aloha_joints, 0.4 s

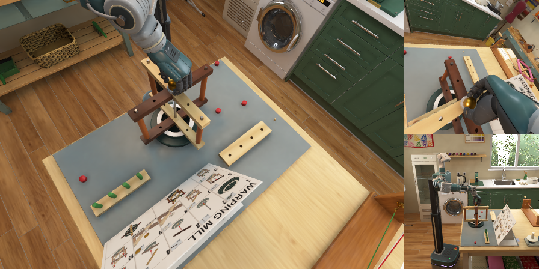R joints 102 52 -112 109 92 -49 3, 503 -115 271, -11 -13 -99, 59 79 -17, 23, tips 15 28 124, 21 65 125, 4 66 126, -12 60 122, -28 62 109. Torso joints 898. Base. Camera 861 -227 726, -35 24 -91, 41 91 9
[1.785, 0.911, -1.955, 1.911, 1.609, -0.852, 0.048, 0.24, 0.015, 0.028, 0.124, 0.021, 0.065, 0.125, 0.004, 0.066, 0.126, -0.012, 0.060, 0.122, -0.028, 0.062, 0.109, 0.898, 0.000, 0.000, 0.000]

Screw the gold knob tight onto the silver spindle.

[1.807, 0.863, -1.975, 2.038, 1.175, -1.051, 1.119, 0.08, 0.016, 0.043, 0.120, 0.021, 0.058, 0.123, 0.004, 0.059, 0.124, -0.012, 0.061, 0.122, -0.028, 0.062, 0.109, 0.898, 0.000, 0.000, 0.000]
